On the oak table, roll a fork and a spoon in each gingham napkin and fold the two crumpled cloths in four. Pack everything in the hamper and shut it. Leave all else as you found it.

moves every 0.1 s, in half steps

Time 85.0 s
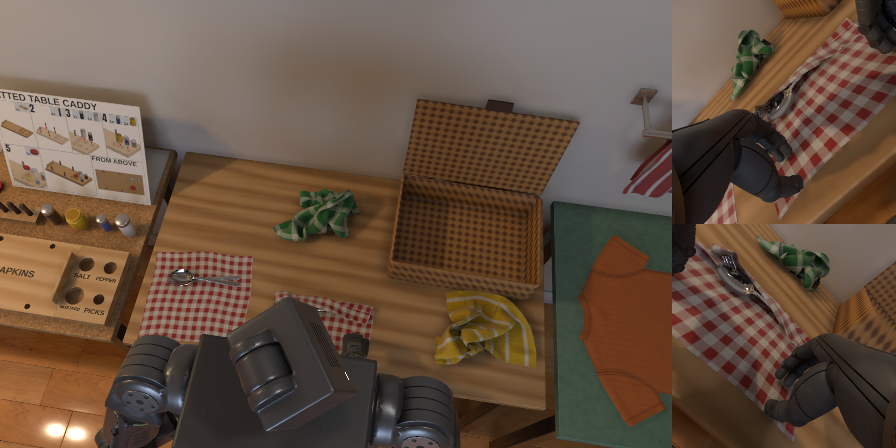C563 R514848332500600500508500600024t512521604i518558605m503558605r489558602l477560591e556789249 L471848336500600500478500402024t512479604i517442605m504442605r490442602l477440591e404788273

L500512500
Le496500506
hold
hold
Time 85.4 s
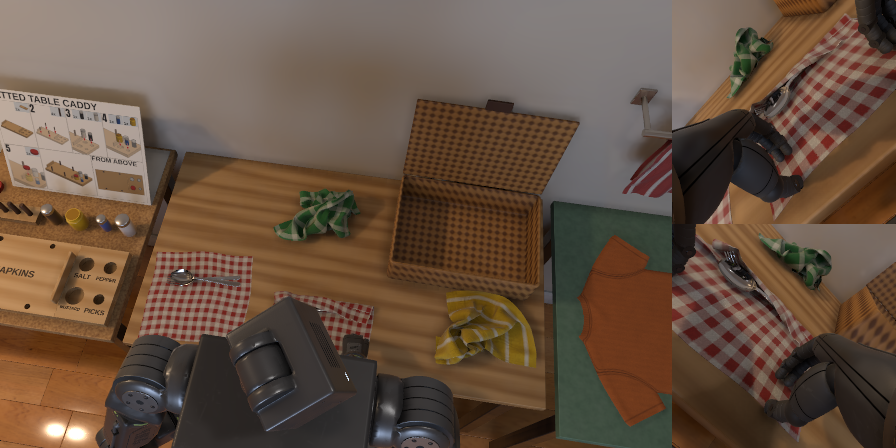C563 R514849332500600500508500600024t512521604i518558605m503558605r489558602l477560591e555789249 L471849336500600500478500402024t512479604i517442605m504442605r490442602l477440591e404788273

hold
hold
Rt500505500i500496500m500495500r500495500l500495500 L500500502t500495500i500504500m500505500r500505500l500505500
R500500502 L500500504
R500500504t500505500i500496500m500495500r500495500l500495500 L500500506m500505500r500505500l500505500
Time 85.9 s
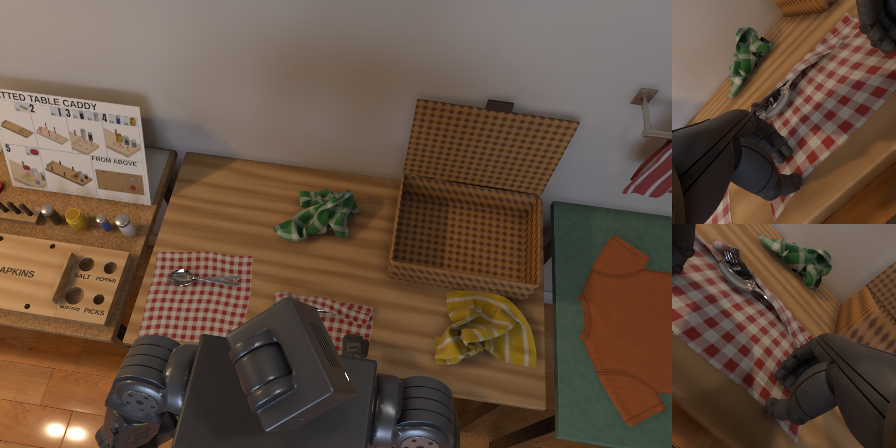C563 R514849332500600500508500600019t512523604i518555605m503554605r489555602l477557591e555789249 L471850337500600500478500402018t512476604i517445605m504445605r490445602l477443592e404788274

R500500506t500504500i500496500m500495500r500495500l500495500 Lt500496500i500504500m500505500r500505500l500505500
R502500506t500504500i500496500m500495500r500495500l500495500 L502500506t500496500i500504500m500505500r500505500l500505500
R502500506t500504500i500496500m500495500r500495500l500495500 L502498506t500496500m500505500r500505500l500505500
R502500506t500504500i500495500m500494500r500494500l500495500 L502498506t500496500i500504500m500505500r500505500l500505500
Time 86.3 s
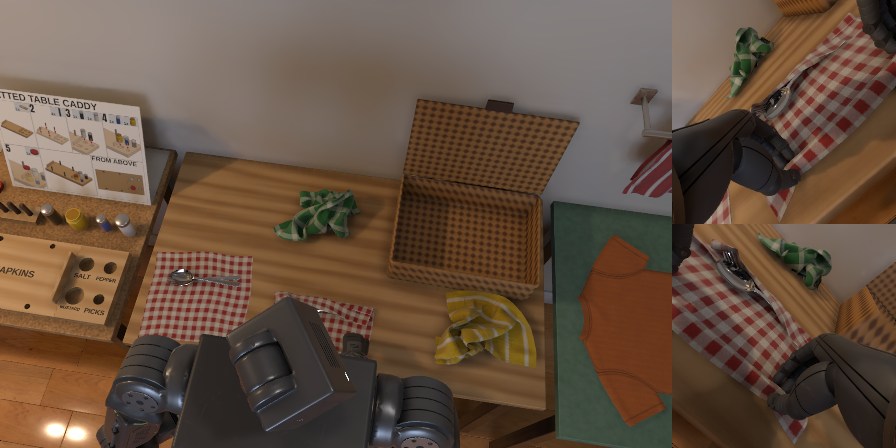C563 R514849333500600500508500600009t512528604i518550605m503549605r489549602l477551591e555789250 L471850337500600500478500402009t512472604i517449605m504451605r490451602l477449592e404788274

R500500506t500504500i500495500m500494500r500495500l500495500 L500498506t500496500i500504500m500505500r500505500l500505500
Rt500504500i500495500m500494500r500494500l500495500 L500500506t500496500i500504500m500505500r500505500l500505500
R500500504t500505500i500495500m500494500r500494500l500495500 Lt500495500i500505500m500506500r500505500l500505500
Rt500505500i500495500m500494500r500494500l500495500 Lt500494500i500505500m500506499r500505500l500505500
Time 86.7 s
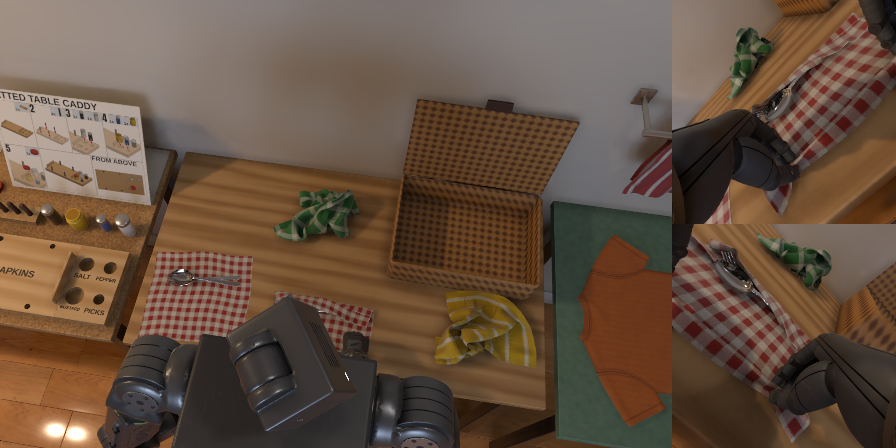C563 R514849334500600500508500600000t513532605i518545606m503542606r489543603l477545592e555789251 L471849338500600500478500402002t513469605i517452606m504456606r489456602l476455592e404788275

Rt500506500i500495499l500495500 L500500502t500494500i500506500m500506500r500505500l501505500
Rt500508499i500494498 L500500500t500492499i500507499m500505499
Rt501510497m501496498 Lt500495499i500509498
Rt502519493i499491497m501494497 Lt500491497i500506498m500503498l500501500
